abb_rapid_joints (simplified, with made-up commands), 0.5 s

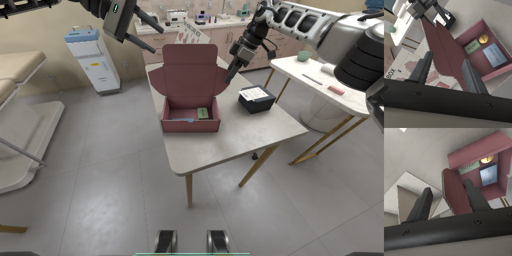R joints 97 18 -97 39 -64 83 -59, 625 -143 172, 5 36 -93, -98 20 2, 56. L joints 112 36 -107 63 -25 67 57, 578 110 311, 12 -80 -59, -60 42 -69, 52. Torso joints 414. Base. Head 0 49. Camera 118 0 434, 66 0 -75, 0 -100 0
T_ROB_R: MoveAbsJ [97.2,18.5,-96.7,38.8,-63.8,82.6,-59.2], v10, fine, tool0;
T_ROB_R: g_MoveTo 56.3;
T_ROB_L: MoveAbsJ [111.7,36.0,-107.0,63.1,-25.3,66.6,56.9], v10, fine, tool0;
T_ROB_L: g_MoveTo 52.1;
Set_torso [413.5];
Set_base [0.0,0.0,0.0];
Set_head [0.1,48.7];

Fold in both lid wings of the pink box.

T_ROB_R: MoveAbsJ [97.2,18.8,-96.7,39.5,-64.0,82.1,-59.0], v10, fine, tool0;
T_ROB_L: MoveAbsJ [100.4,26.8,-105.2,43.2,-9.1,71.3,84.6], v200, fine, tool0;
Set_base [-0.2,0.0,0.0];
